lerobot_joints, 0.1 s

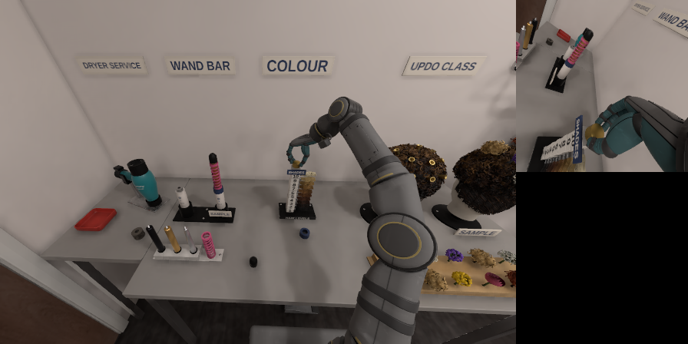R joints 40 40 76 48 -20 84 -37, 545 42 257, 0 0 -100, 60 80 0, 21, tips 13 23 104, 18 56 105, 3 56 104. Torso joints 346. Base. Camera 28 161 576, 82 3 -58, 3 -100 0
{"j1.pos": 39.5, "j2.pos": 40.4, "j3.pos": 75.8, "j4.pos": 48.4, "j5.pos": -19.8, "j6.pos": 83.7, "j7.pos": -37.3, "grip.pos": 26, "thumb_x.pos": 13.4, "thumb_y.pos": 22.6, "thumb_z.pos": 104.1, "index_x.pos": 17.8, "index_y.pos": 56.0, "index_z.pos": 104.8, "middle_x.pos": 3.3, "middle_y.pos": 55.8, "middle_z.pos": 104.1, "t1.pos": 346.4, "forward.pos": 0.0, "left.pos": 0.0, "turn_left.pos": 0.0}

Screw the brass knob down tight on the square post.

{"j1.pos": 48.6, "j2.pos": 25.3, "j3.pos": 71.6, "j4.pos": 66.4, "j5.pos": -20.4, "j6.pos": 67.1, "j7.pos": -7.2, "grip.pos": 8, "thumb_x.pos": 14.8, "thumb_y.pos": 42.6, "thumb_z.pos": 98.0, "index_x.pos": 16.7, "index_y.pos": 43.7, "index_z.pos": 101.6, "middle_x.pos": 3.4, "middle_y.pos": 52.7, "middle_z.pos": 103.1, "t1.pos": 347.3, "forward.pos": 0.0, "left.pos": 0.1, "turn_left.pos": 0.0}
